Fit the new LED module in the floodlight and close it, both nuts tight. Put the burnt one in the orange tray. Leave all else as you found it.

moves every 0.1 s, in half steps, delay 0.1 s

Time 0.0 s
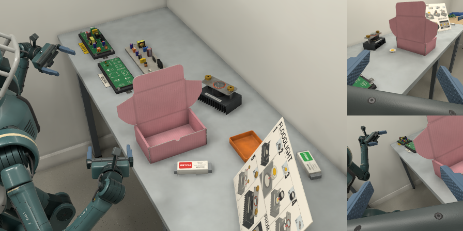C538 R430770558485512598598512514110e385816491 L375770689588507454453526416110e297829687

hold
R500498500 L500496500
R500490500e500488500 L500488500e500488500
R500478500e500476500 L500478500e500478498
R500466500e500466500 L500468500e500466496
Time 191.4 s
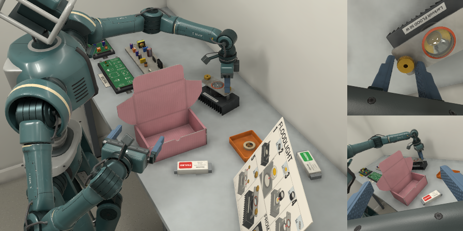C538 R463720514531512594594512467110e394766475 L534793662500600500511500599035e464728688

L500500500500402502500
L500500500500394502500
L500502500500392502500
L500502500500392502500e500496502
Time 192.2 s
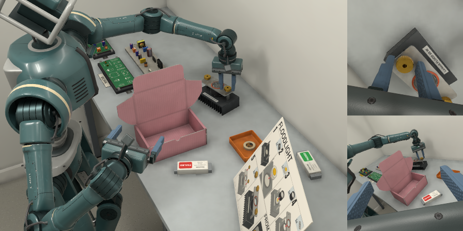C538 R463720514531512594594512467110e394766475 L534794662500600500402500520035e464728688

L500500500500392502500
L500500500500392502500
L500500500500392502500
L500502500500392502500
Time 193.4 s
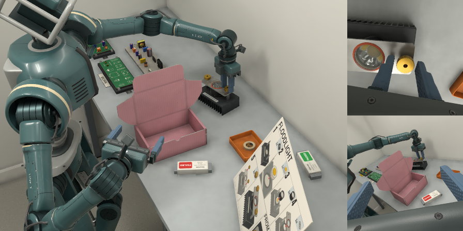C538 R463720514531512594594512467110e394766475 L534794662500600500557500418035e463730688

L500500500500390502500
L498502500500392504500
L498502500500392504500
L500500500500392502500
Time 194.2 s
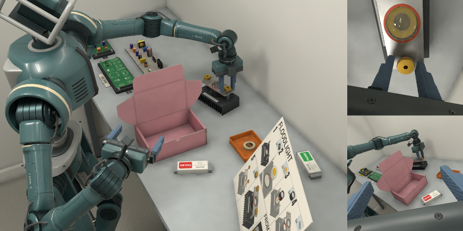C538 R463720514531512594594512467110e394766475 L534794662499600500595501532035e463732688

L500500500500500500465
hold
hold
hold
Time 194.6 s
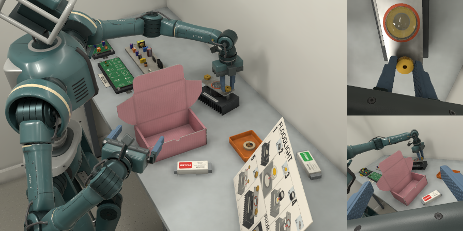C538 R463720514531512594594512467110e394766475 L534794662499600500595500532027e463732687

hold
hold
L500500498500524500500
L500500498500566498500
L500500498500598498500
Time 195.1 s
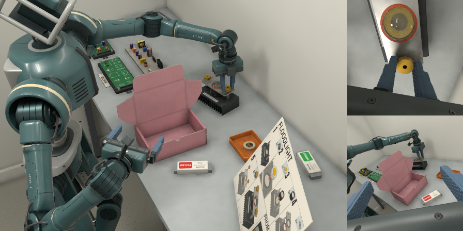C538 R463720514531512594594512467110e394766475 L534794662499600501596500526026e463732687

L498500498500608498500
L498500498500608496500
L498500498498608496500
L498500500498610498500
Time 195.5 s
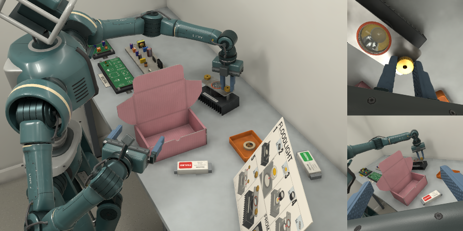C538 R463720514531512594594512467110e394766475 L534794662500600501584501446026e464731688

L498500500500610498500
L498500500500608496500
L498500500498608496500
L498500500498610498500
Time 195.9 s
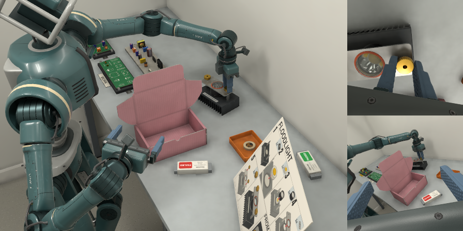C538 R463720514531512594594512467110e394766475 L534794662500600501529501404026e463730688

L498500500500610498500
L498500500500608498500
L498500502498608498500
L498500502500608498500e502490502
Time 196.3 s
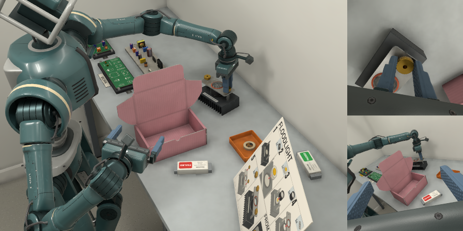C538 R463720514531512594594512467110e394766475 L534794662501600500444501417026e463730688

L498500502500608498500
L498500502500608498500
L498500502500610496500
L498500502500608496500
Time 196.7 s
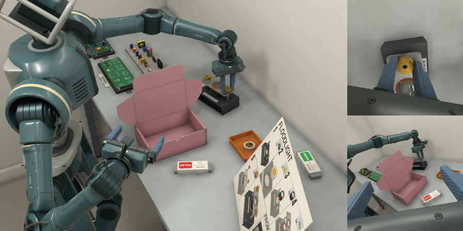C538 R463720514531512594594512467110e394766475 L534794662500600499402500482026e464729688

L498500502500608496500
L500500502500608496500
L500500502500610496500
L500500502500608496500
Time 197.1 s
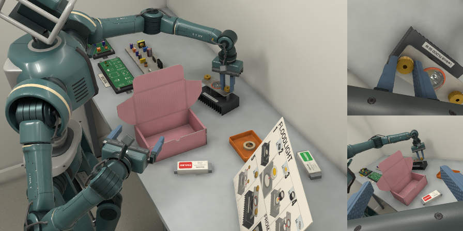C538 R463720514531512594594512467110e394766475 L534794662499600499418500558026e464728688

L500500502500608496500
L500500502500608496500
L500500502498608496500
L500500502498586496500
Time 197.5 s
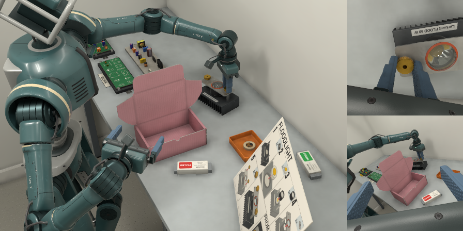C538 R463720514531512594594512467110e394766475 L534794662499600500484500599026e464728688

L500500500498542498500
hold
hold
L500500500498500500510
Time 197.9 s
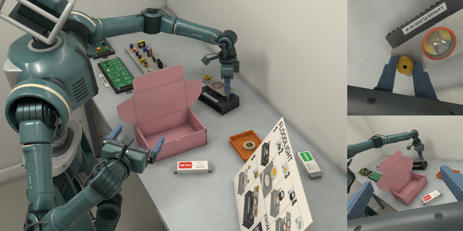C538 R463720514531512594594512467110e394766475 L534794662499600500512500599026e464728688

L500500500498500500509
hold
hold
L500500500500492500500
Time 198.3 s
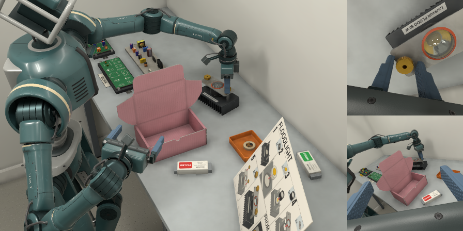C538 R463720514531512594594512467110e394766475 L534794662499600500513500599035e464728688

L500500500500456502500
L500500500500416502500
L500500500500396502500
L500500500500394502500
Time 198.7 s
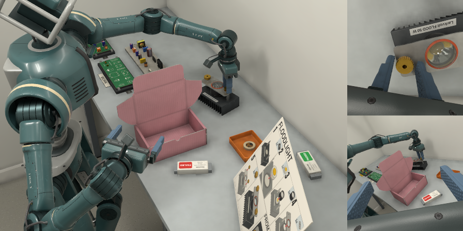C538 R463720514531512594594512467110e394766475 L534794662500600500472500596035e464728688

L500500500500392502500
L500500500500392502500
L500500500500392502500
L500500500500392502500
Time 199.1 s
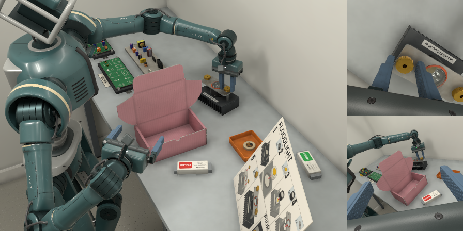C538 R463720514531512594594512467110e394766475 L534794662500600499412500548035e463729688

L500500500500392502500
L500500500500392502500
L500500500498390502500
L500500500498392502500e504496500
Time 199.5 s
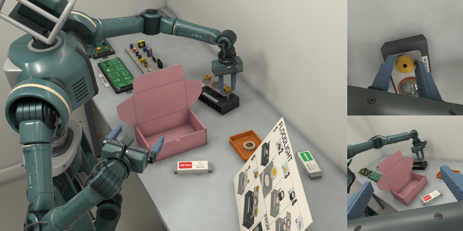C538 R463720514531512594594512467110e394766475 L534794662501600500404501471035e463729689

L500500500500392504500
L502498500500392502500
L500500500500392502500
L500500500500392502500
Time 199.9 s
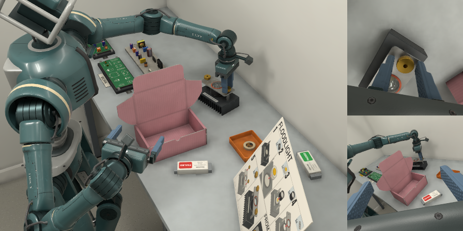C538 R463720514531512594594512467110e394766475 L534794662501600500446500416035e463729688

L500500500500392502500
L500500500500392502500
L500500500500392504500
L500500500500392504500
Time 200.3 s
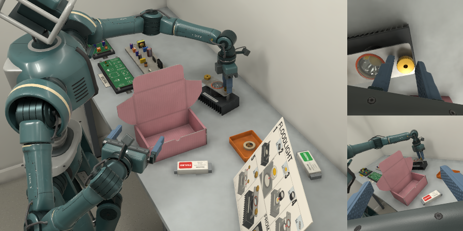C538 R463720514531512594594512467110e394766475 L534794662501600501531500405035e463730688

L500500500500392502500
L500500500500392502500
L500500500500392502500
L500500500500390502500
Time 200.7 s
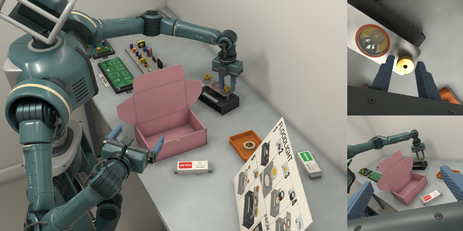C538 R463720514531512594594512467110e394766475 L534794662500600501590500456035e463730688

L498500500500392502500
L498500500500398502500
L500500500500436502500
hold
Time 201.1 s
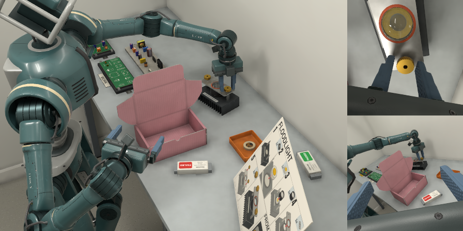C538 R463720514531512594594512467110e394766475 L534794662500600501596500528035e463731688

hold
L500500500500500500465
hold
hold
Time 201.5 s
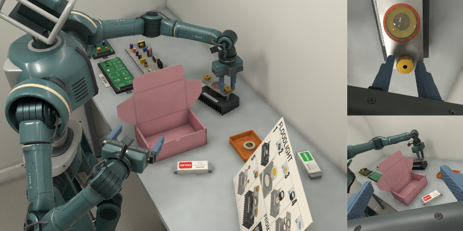C538 R463720514531512594594512467110e394766475 L534794662499600501595500532030e463731688

hold
L500500500500508500500
L500500500500544500500
L500500500500584498500
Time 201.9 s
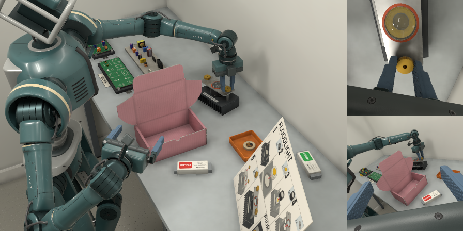C538 R463720514531512594594512467110e394766475 L534794662500600501595500530027e463731688

L500500500500604498500
L500500500500608498500
L500500500500608496500
L498500500498608496500
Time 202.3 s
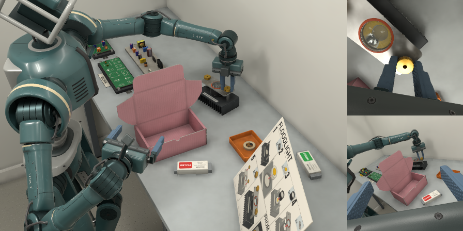C538 R463720514531512594594512467110e394766475 L534794662499600501589501454027e464731687

L498500500498608496500
L498500500500608498500
L498500500500608498500
L498500500500608498500
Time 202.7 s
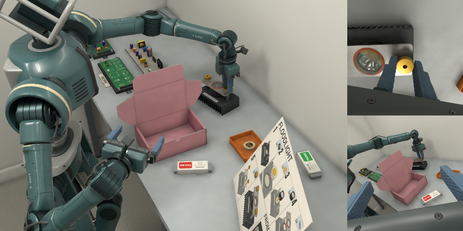C538 R463720514531512594594512467110e394766475 L534794662500600501529501404026e464730688

L498500500498608498500
L498500502498608498500
L498500502500608498500
L498500502500608498500
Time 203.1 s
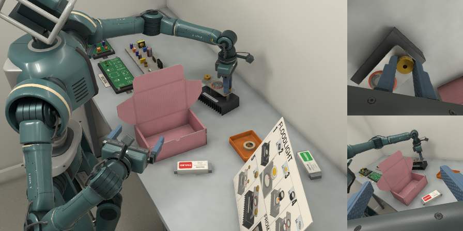C538 R463720514531512594594512467110e394766475 L534794662501600500452500412026e463730688

L498500502500608498500
L498500502500608498500
L498500502500608496500
L498500502500608496500
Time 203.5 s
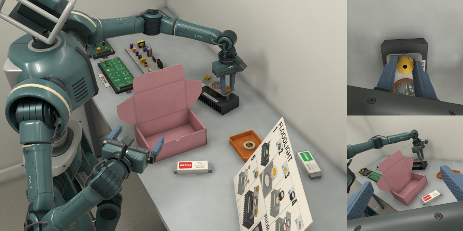C538 R463720514531512594594512467110e394766475 L534794662500600500404500473026e464729688

L498500502500608496500
L500500502500608498500
L500500502500608496500
L500500502500608496500e500490502
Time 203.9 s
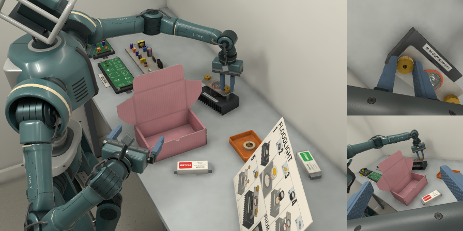C538 R463720514531512594594512467110e394766475 L534794662499600499413500549026e464729688

L500500502500608496500
L500500502500610496500
L500500502498610496500
L500500502498600496500
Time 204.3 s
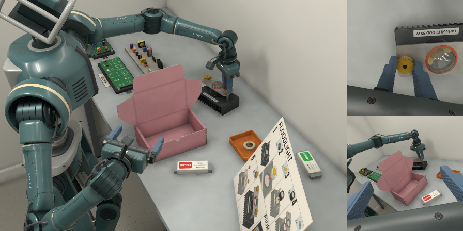C538 R463720514531512594594512467110e394766475 L534794662499600500475500597026e464728688

L500500500498562498500
L500500500498524500500
hold
hold
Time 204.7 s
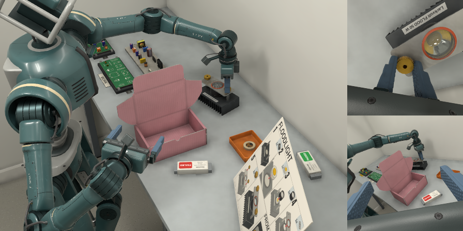C538 R463720514531512594594512467110e394766475 L534794662499600500513500599026e464728688

L500500500498500500510
L500500500498500500509
hold
hold
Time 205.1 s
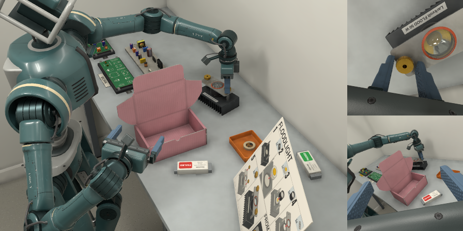C538 R463720514531512594594512467110e394766475 L534794662499600500513500599035e464728688

L500500500500492500500
L500500500500456502500
L500500500500416502500
L500500500500396502500
